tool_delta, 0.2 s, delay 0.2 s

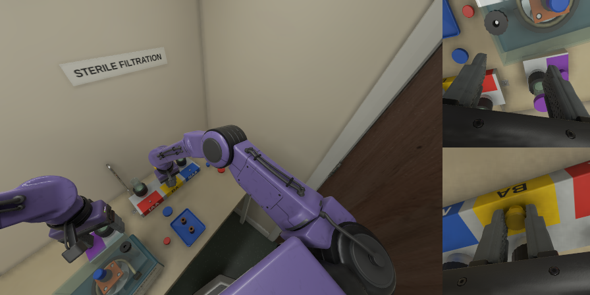R -251 635 416, -7 99 7, -75 0 -67, 24. L -328 464 136, 0 100 0, -89 0 -45, 68. Base. Camera 695, 0 69 73, 100 0 0

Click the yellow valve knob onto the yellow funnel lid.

R503499520500500500491 L504500500500500500500 B500500500
